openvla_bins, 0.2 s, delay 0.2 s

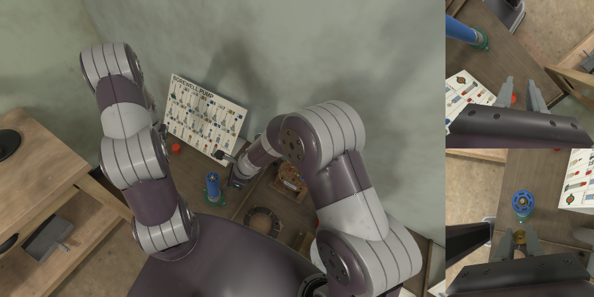R 22 123 748, -33 45 83, 24 -81 54, 27. L -248 12 806, 1 68 73, -100 2 -1, 29. Base. Head 24 56. Camera 923, 0 -56 -83

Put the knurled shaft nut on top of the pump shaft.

125 126 126 128 128 128 61 128 128 128 128 128 128 80 128 128 128 128 128
